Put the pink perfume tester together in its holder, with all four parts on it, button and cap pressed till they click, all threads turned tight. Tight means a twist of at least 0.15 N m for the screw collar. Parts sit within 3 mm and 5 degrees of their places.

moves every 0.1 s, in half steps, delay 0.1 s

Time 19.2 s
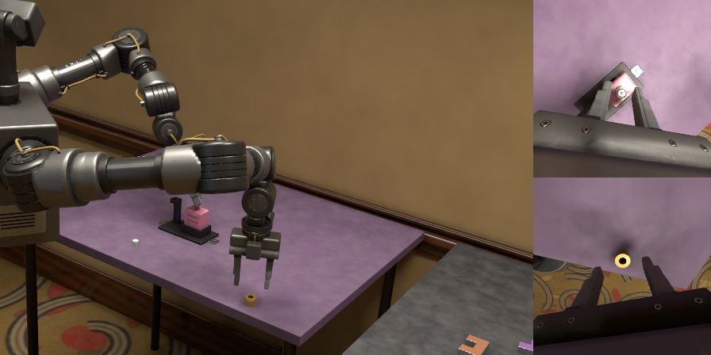C521 R511714635500600500600500492058e490623582 L473700719542591503507500400032e418613767

L501448547501488502500
L501460586500484500500
L504476619500480500500
R500502503 L502488628500480500500e445500563
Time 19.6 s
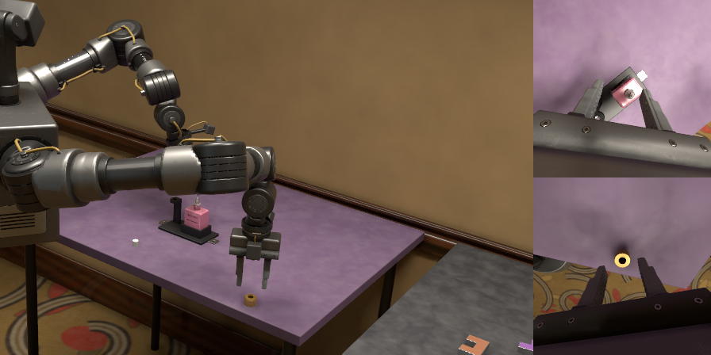C521 R511714635500600500600500492046e490624582 L473692732541591507516500401066e410609774

R499514498 L504494632500480500500e446504558
R501530494 L503496627500482500500
R499542493 L504498629500480500500
R500544497 L504502629502480499500
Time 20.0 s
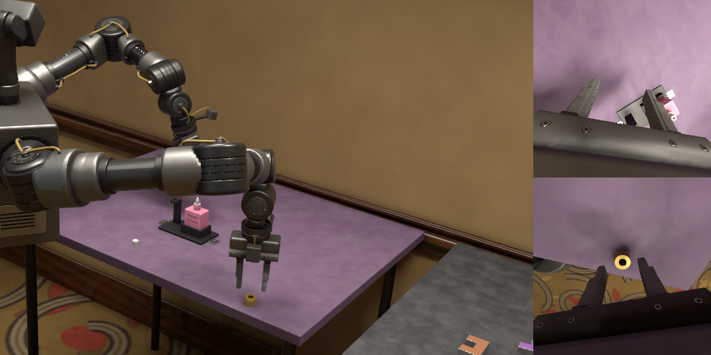C521 R511719634500600500600500492046e491627582 L473691757539591512529500404066e400611785

R500538500 L504504629502480499500
R500528500500500500473 L503506630502480499500
R500514500 L503506627502482499500e470512526
L503508627503480498500
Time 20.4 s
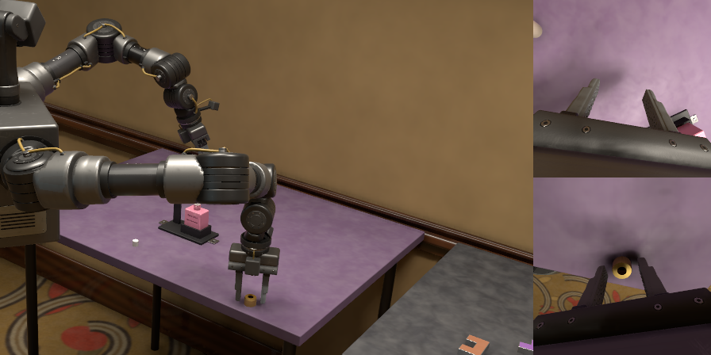C521 R511725634500600500600500492037e492630582 L474692779538591517540500408066e393614792

R500500500 L503508627503480498500
L503510627502480499500
L504514629502482499500
L503518627503482498500
